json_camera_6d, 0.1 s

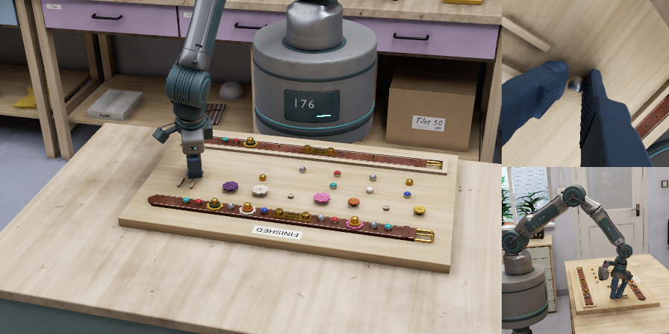R -131 -4 1668, -1 65 76, -12 -76 64, 18. Camera 888, -3 -86 -51
{"arm": {"position": [-0.131, -0.004, 1.668], "rotation": [-0.993, 0.084, -0.086, -0.120, -0.755, 0.644], "gripper": 0.018}}

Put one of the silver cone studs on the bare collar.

{"arm": {"position": [-0.130, 0.002, 1.676], "rotation": [-0.993, 0.085, -0.086, -0.120, -0.760, 0.638], "gripper": 0.013}}
